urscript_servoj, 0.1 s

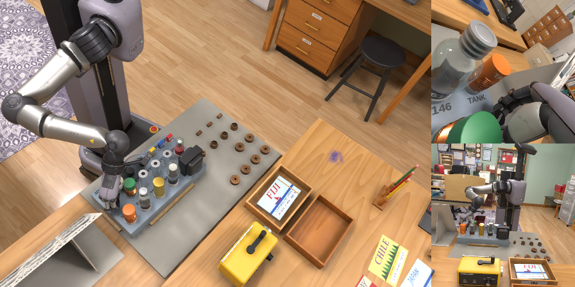R joints 125 109 49 119 -140 -90 91, 350 -481 95, 0 0 -100, 24 -97 0, 18, tips 11 24 105, 20 54 105, 5 53 105, -8 34 49. Torso joints 684. Base. Camera 723 -790 1089, -17 54 -82, 89 44 11
servoj([2.1903, 1.8943, 0.8582, 2.0697, -2.4418, -1.5649, 1.5829])
rq_move(199)
set_thumb([0.011, 0.024, 0.105])
set_index([0.020, 0.054, 0.105])
set_middle([0.005, 0.053, 0.105])
set_ring([-0.008, 0.034, 0.049])
set_torso([0.684])
set_base([0.000, 0.000, 0.0000])

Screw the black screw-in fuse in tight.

servoj([2.1820, 1.9836, 0.9013, 2.0946, -2.4484, -1.4409, 1.3419])
rq_move(184)
set_thumb([0.012, 0.021, 0.105])
set_index([0.020, 0.058, 0.105])
set_middle([0.005, 0.057, 0.105])
set_ring([-0.008, 0.034, 0.050])
set_base([0.000, 0.000, 0.0001])
